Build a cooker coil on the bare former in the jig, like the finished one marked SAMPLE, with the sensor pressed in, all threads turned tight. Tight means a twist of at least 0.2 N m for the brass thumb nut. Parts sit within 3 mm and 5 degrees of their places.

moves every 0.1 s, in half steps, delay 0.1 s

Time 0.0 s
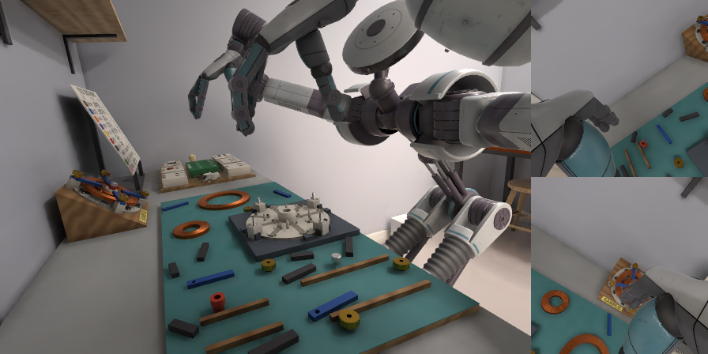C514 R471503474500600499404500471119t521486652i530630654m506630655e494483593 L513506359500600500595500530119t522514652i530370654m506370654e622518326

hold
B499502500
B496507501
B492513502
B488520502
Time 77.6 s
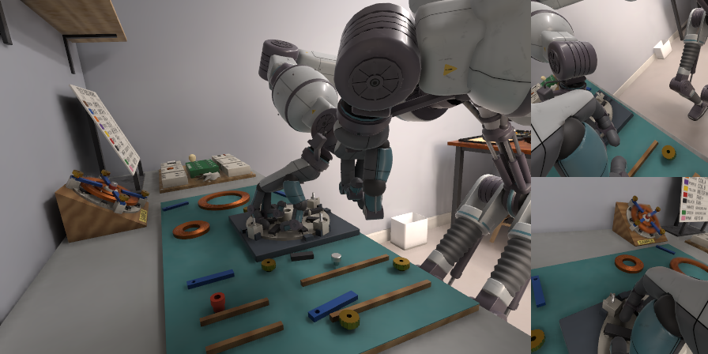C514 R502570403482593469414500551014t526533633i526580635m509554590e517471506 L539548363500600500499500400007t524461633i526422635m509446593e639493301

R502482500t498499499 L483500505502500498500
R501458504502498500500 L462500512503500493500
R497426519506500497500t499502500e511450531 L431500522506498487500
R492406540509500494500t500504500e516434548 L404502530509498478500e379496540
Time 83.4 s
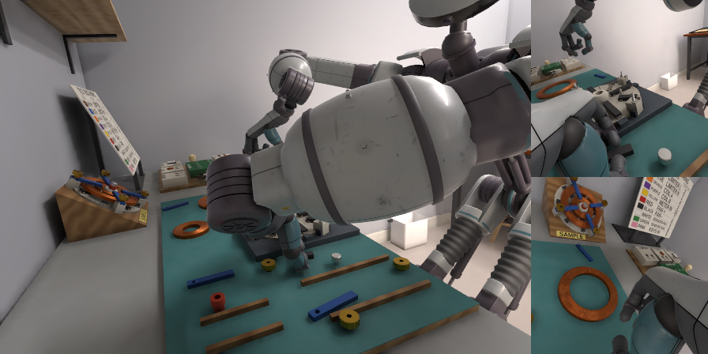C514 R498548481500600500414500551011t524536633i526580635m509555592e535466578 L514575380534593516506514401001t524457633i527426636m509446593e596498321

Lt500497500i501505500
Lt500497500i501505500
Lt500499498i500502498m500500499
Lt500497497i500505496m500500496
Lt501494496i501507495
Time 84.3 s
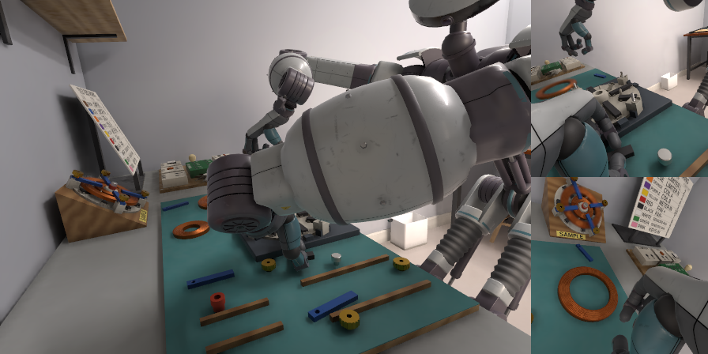C514 R498548481500600500414500551011t524536633i526580635m509555592e535467578 L514574380533593515507514401000t524457633i527428635m509446587e597498320

L504424536496468501500t501496498i501504498m500500496
L507424564494452499500m500500496
Re500498500 L509444590493440497500e554446473
L509470604493434497500m500499497e543442481
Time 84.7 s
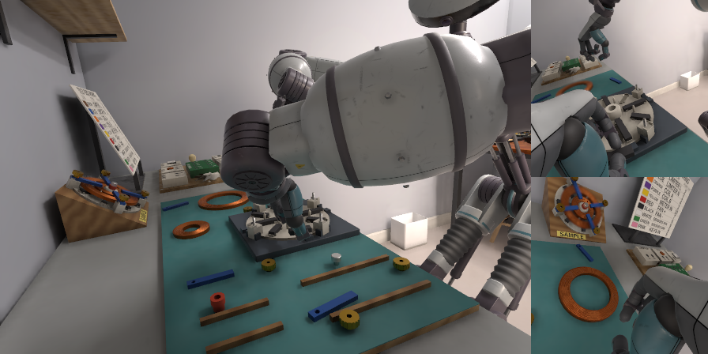C514 R498547481500600500414500550011t524536633i526580635m509555592e535466578 L514560389530593519531509406000t524457633i527428635m509446582e606490315

L508488608493432497500t501495498e535432490
L507498604495434497500t501494497i501505497m500499498e519422503
L508500598498440498500t501493497i501506497e498406523
L507496592498448498500i501507497
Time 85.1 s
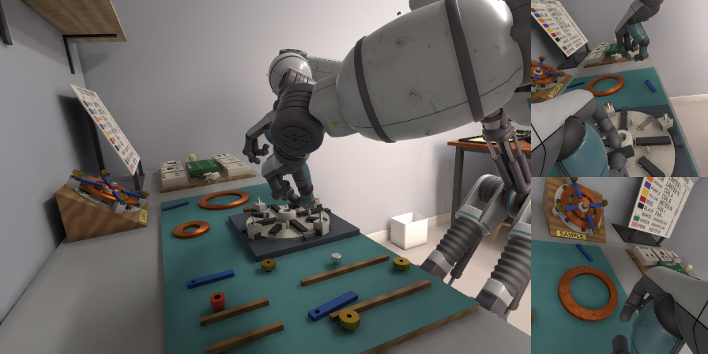C514 R498548481500600500414500551011t524536633i526580635m509555592e535466578 L516558411522594526571503430000t524457633i527428635m509445580e609474316

L508498584498456498500
L505500578498462498500m500500499
L505500568498470498500e455360607
L504500550498480500500e463394595
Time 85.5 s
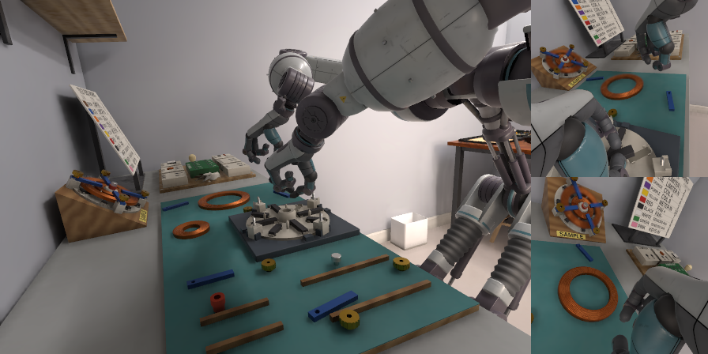C514 R498547481500600500414500551011t524536633i526580635m509555592e535466578 L517557429516594531589500454000t524457634i527428636m509445579e601447333

L503502528498488500500
L502500510i501505497
Lt501495497i501503498
Lt501496498i500503499m500500501
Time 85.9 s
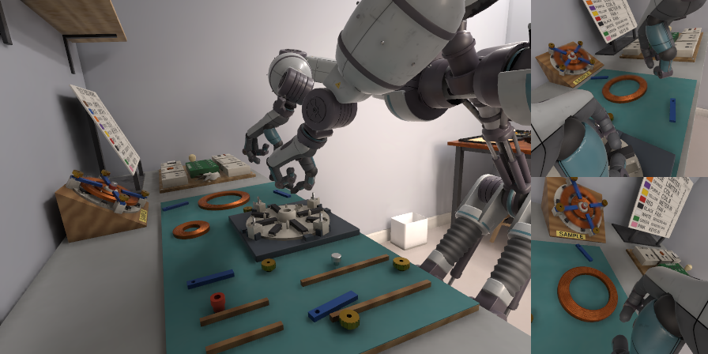C514 R498548481500600500414500551011t524536633i526580635m509555592e535466578 L517557434513594531592500461000t524457634i527428636m509445578e598437343

Lm500500502
L500508500
L500524502500502500500m500500502e490528488
L500542502e481542485
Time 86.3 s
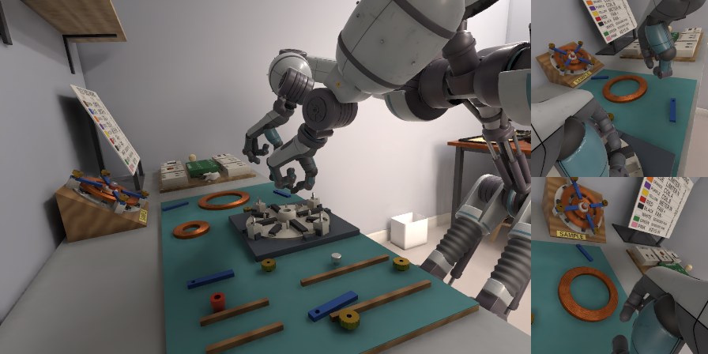C514 R498547481500600500414500550011t524536633i526580635m509555592e535466578 L517558434513594531592500460000t525457633i527428636m509445580e597439342

L500552498502502500500e477532496
L498546498
L498532500e480508513
L500518502e489506506
